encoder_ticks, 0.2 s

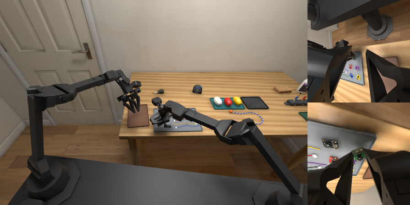R joints 55 54 46 -5 63 20, 439 38 46, 23 20 -95, -59 81 3, 21. L joints 26 25 78 38 89 1, 399 163 184, -42 -49 -77, 21 77 -60, 30. Camera -124 10 714, 74 9 -66, 12 -99 0
2670,2658,2571,1995,2765,2276,21,2345,2331,2935,2484,3065,2057,30

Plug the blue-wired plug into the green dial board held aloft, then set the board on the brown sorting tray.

2647,2579,2696,2083,2656,2074,18,2312,2417,2957,2673,2996,1886,29
